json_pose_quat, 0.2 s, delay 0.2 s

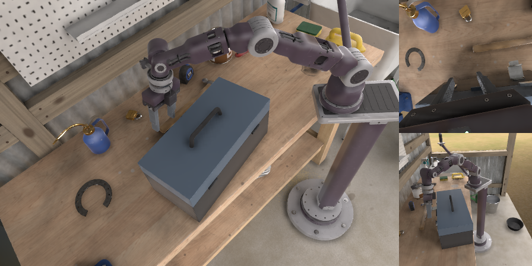R 675 106 165, 18 8 -98, -54 -82 -16, 62. Camera 428 665 871, 15 -57 -81, -99 -6 -14
{"arm": {"position": [0.675, 0.106, 0.165], "rotation": [0.064, -0.952, 0.291, -0.074], "gripper": 0.062}}

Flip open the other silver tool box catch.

{"arm": {"position": [0.710, 0.169, 0.168], "rotation": [0.100, -0.947, 0.285, -0.110]}}
